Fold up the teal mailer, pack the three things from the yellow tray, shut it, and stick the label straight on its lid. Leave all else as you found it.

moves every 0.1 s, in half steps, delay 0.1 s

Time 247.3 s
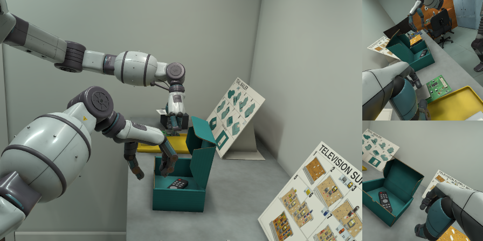C519 R494612479521597515594476524043t522526653i530589655m506589654e417605361 L503634605501600500469500595020t524470633i525415635m509444579e387571640

L465482407496462499500
L463484409496460499500
L463484409498462499500
L463484409498462499500e466490514
L470484406498462499500
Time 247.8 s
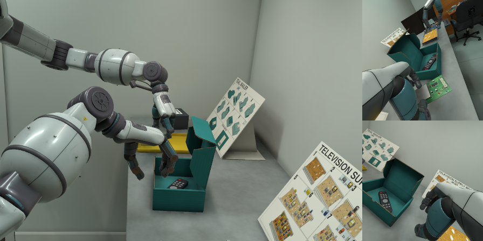C519 R494612479521597515594476524043t522526653i530589655m506589654e417605361 L494629581501600500439501579020t524470633i525415635m509444579e375570645

L479486406498462499500
L495496398498464499500
L509502394498464499500
L517504390498464499500
L520506393500466500500
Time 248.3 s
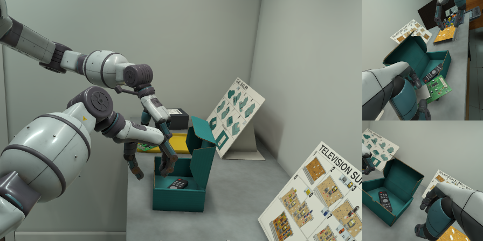C519 R494612479521597515594476524043t522526653i530589655m506589654e417605362 L492627556501600499416502555020t524470633i525415635m509444579e380578639

L534506401501474498500
L551512412501482498500
L565516426e577534436
L572520440e573522441
L566522460e556514453
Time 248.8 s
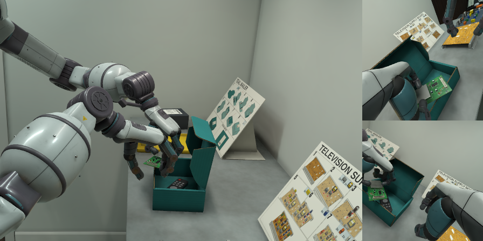C519 R494612479521597514594476524043t522526653i530589655m506589654e417605362 L503630533502600499408502539020t524470633i525415635m509444579e399588623

L550524476
L528518491
L510508498
hold
hold
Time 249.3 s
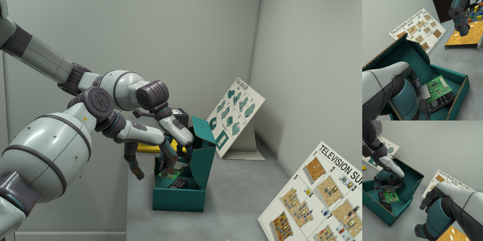C519 R494612479521597515594476524043t522526653i530589655m506589654e417605362 L512634529502600499408502540020t524470633i525415635m509444579e404590618

L503522500
L505542497
L504554495
L503546500
L502544501
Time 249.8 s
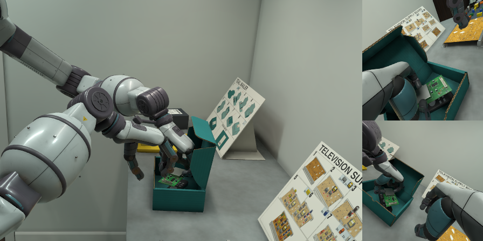C519 R494612479521597515594476524043t522526653i530589655m506589654e417605361 L513642528502600499408502540020t524470633i525415635m509444579e403594616

L500540500
L498528499
hold
hold
L500498500500498500500
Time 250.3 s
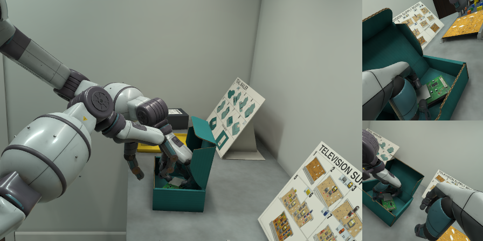C519 R494612479521597515594476524043t522526653i530589655m506589654e417605362 L513649528502600499408502540020t524470633i525415635m509444579e401596615

L500500500
hold
hold
L500504500
L500510500
L500512500
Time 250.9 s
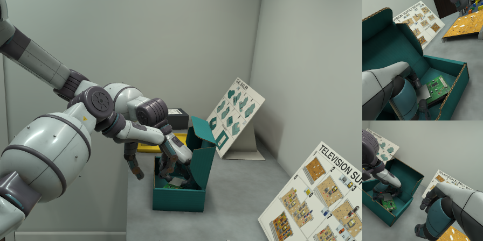C519 R494612479521597515594476524043t522526653i530589655m506589654e417605361 L513650528502600499408502539020t524470633i525415635m509444579e401596615

L500512500
L500512500
L498514499
L500512500
L500500500
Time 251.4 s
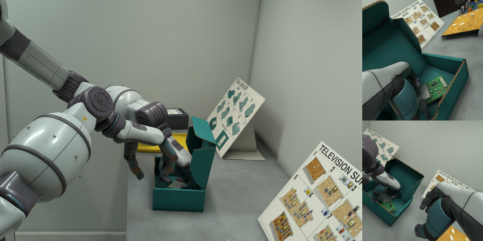C519 R494612479521597515594476524043t522526653i530589655m506589654e417605362 L513652528502600499408502539020t524470633i525415635m509444579e401597614

hold
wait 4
Lt499494498i501507498
Lt500498499i501503499
Lt500501500i500499500
hold
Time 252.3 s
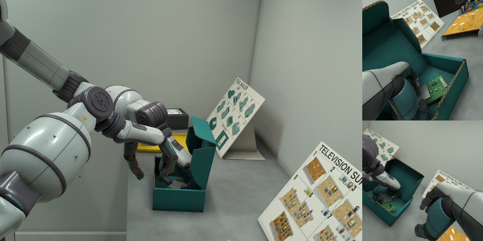C519 R494612479521597515594476524043t522526653i530589655m506589654e417605361 L513652528502600499408502539021t524470633i525413635m509444579e401597614

Lt500501500
Lt500501500i500499500
Lt500503500i499498500
Lt500507501i499493501m500501503
Lt500507502i499492502m500501508
Lt500504501i499492502m500502509
Lt500502501i499497501m500501509
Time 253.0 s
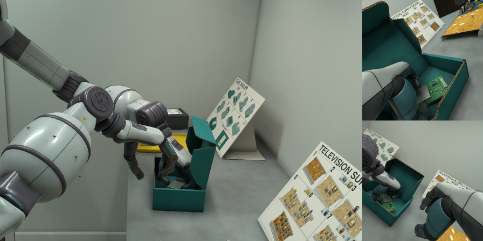C519 R494612479521597515594476524043t522526653i530589655m506589654e417605361 L513652528502600499408502539031t524477634i524405637m509446586e401597614

Lt500501501i500501500m500500506
Lm500499504
Lt500501502i500502500
Lm500500501
Lm500500501
hold
L499502502t500502501
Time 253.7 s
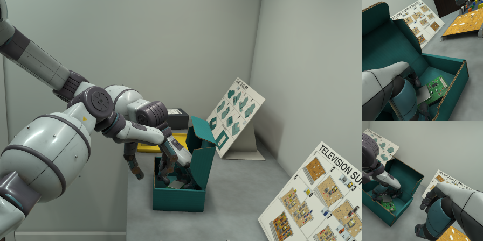C519 R493612479521597515594476524043t522526653i530589655m506589654e417605361 L513651528502600500408502539030t524477635i524406637m508446593e401597614

L497482500
L494458501
L490436502498502499500t501500500
L481432505t500499499
L463434514
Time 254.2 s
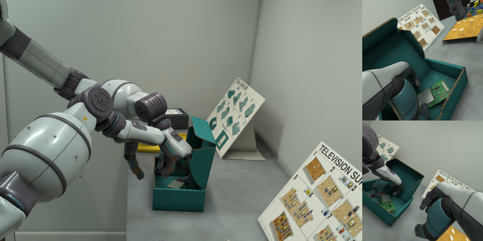C519 R494612479521597515594476524043t522526653i530589655m506589654e417605361 L511641528503600499408503540031t524478636i524406637m508446593e401594617

L445440523
L432458540
L428478557e434470562
L437492575e428464563
L455494584e431460560
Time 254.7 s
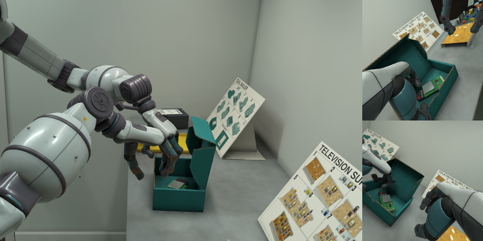C519 R493612479521597515594476524043t522526653i530589655m506589654e417605361 L495631540503600499408503540031t524477635i524406637m508446593e387587631

L471494593
L480496597
L485492601
L486492597
L491496565
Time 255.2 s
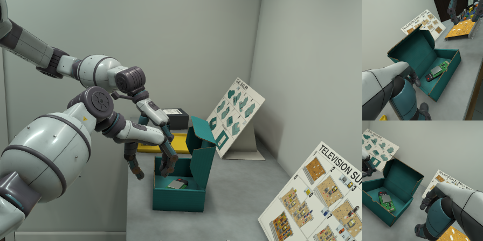C519 R494612479521597515594476524043t522526653i530589655m506589654e417605361 L489629564503600499408503540031t524477635i524406637m508446593e371576643

L497498526
hold
hold
hold
hold
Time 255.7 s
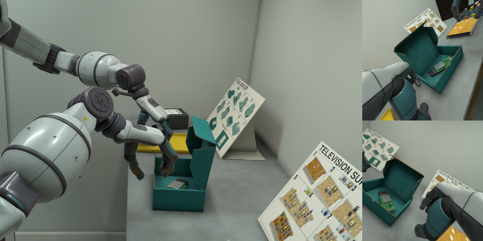C519 R494612479521597515594476524043t522526653i530589655m506589654e417605361 L489629568502600499408503540031t524477635i524406637m508446593e370575644

Lt500500501i500499502m500500501
Lt501505508i500492510m499499512
Lt502517516i502479517m498489535
Lt499529516i503472514m497456555
Lt500529509i505478507m498430547
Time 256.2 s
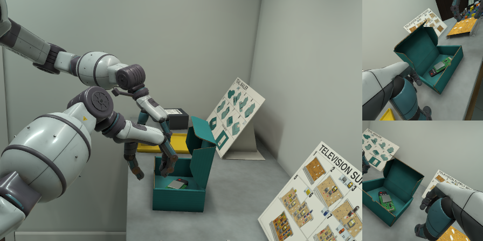C519 R494612479521597515594476524043t522526653i530589655m506589654e417605362 L489629568502600499408503540064t525494651i525385653m507434630e370575644

Lt498520501i505486500m499437525
Lt498508499m501465505
Lt498503499m500487499
hold
hold
